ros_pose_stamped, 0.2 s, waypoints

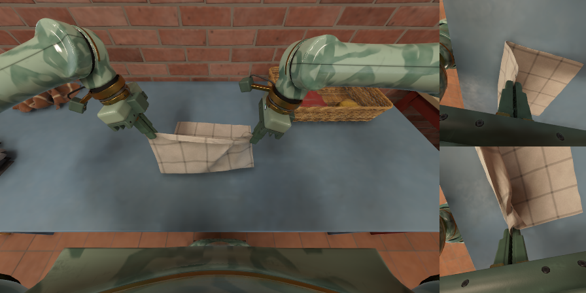R 416 -98 164, -3 26 -97, 99 -13 -6, 3. L 422 190 178, -6 -26 -96, 100 -2 -5, 3. Base. Head 0 56. Camera 164 0 496, 56 0 -83, 0 -100 0
right_pose: {position: {x: 0.4165, y: -0.0982, z: 0.1636}, orientation: {x: -0.747, y: -0.653, z: -0.075, w: 0.105}}
right_gripper: {position: 0.0025}
left_pose: {position: {x: 0.4224, y: 0.1903, z: 0.1783}, orientation: {x: 0.706, y: 0.695, z: -0.113, w: 0.073}}
left_gripper: {position: 0.0025}
base: {forward: 0.0000, left: 0.0000, turn_left: 0.000}
head: {pan: 0.001, tilt: 0.978}

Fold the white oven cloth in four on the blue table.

right_pose: {position: {x: 0.4168, y: -0.0982, z: 0.1630}, orientation: {x: -0.749, y: -0.650, z: -0.076, w: 0.102}}
right_gripper: {position: 0.0007}
left_pose: {position: {x: 0.4223, y: 0.1909, z: 0.1783}, orientation: {x: 0.706, y: 0.696, z: -0.113, w: 0.072}}
left_gripper: {position: 0.0000}
base: {forward: 0.0386, left: 0.0000, turn_left: -0.002}
